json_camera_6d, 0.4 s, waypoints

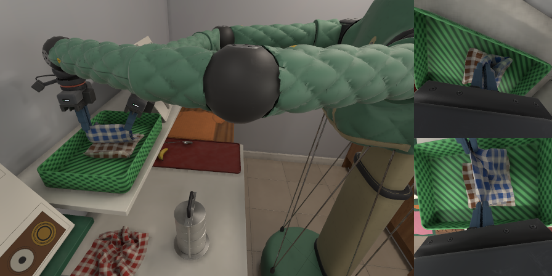R -244 -38 694, -47 75 46, -5 -54 84, 2. L -371 -40 686, -1 84 54, -4 -54 84, 6. Base. Camera 827, 2 -84 -54
{"right": {"position": [-0.244, -0.038, 0.694], "rotation": [-0.881, -0.375, -0.290, -0.046, -0.542, 0.839], "gripper": 0.002}, "left": {"position": [-0.371, -0.040, 0.686], "rotation": [-0.999, 0.017, -0.041, -0.043, -0.543, 0.839], "gripper": 0.006}, "base": [0.000, 0.000, 0.000]}

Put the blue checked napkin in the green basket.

{"right": {"position": [-0.246, 0.000, 0.677], "rotation": [-0.881, -0.374, -0.292, -0.047, -0.543, 0.838], "gripper": 0.000}, "left": {"position": [-0.374, -0.001, 0.670], "rotation": [-0.999, 0.016, -0.042, -0.044, -0.544, 0.838], "gripper": 0.004}, "base": [0.000, 0.000, -0.001]}
